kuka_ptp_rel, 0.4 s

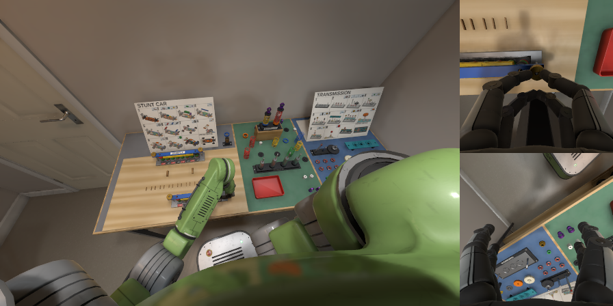R joints 85 -25 75 68 107 163 -25, 109 -565 178, 0 0 -100, 68 73 0, 126, tips 18 -74 147, 18 74 147, -18 74 147, -18 -74 147. L joints -47 -34 76 62 133 129 -103, 326 -63 103, 3 -2 -100, -23 -97 1, 10, tips 20 12 145, 18 -14 145, -18 -4 145, -18 5 145. Torso joints 785. Base. Camera 95 -21 799, 53 -16 -84, -29 -96 0

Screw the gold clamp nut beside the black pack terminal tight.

R: PTP_REL {A1 0.00, A2 0.08, A3 -0.07, A4 -0.03, A5 0.02, A6 -0.02, A7 0.02}
L: PTP_REL {A1 0.25, A2 -0.37, A3 0.69, A4 -0.76, A5 0.34, A6 -0.57, A7 -5.55}
L: GRIP(0.0)
